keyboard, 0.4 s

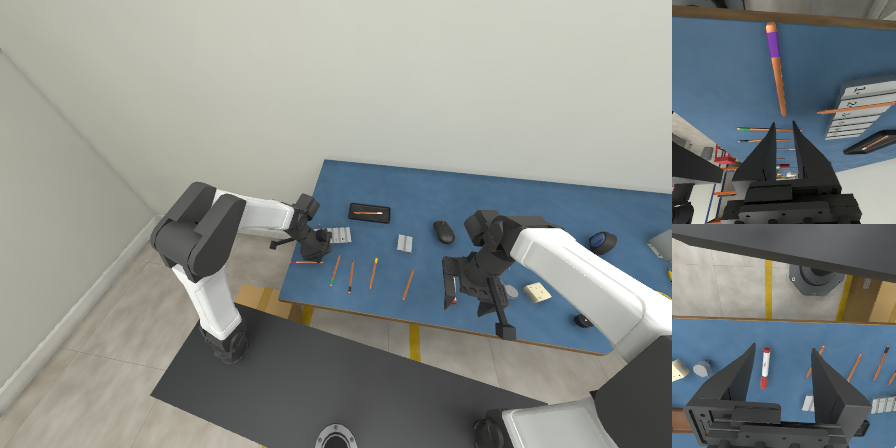R 309 553 180, 0 100 -4, -97 1 23, 75. L -63 668 389, 52 85 0, 1 0 100, 23. Camera 701, 0 78 63, 100 0 0

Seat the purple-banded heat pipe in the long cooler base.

L> d1 f14 w1 x3
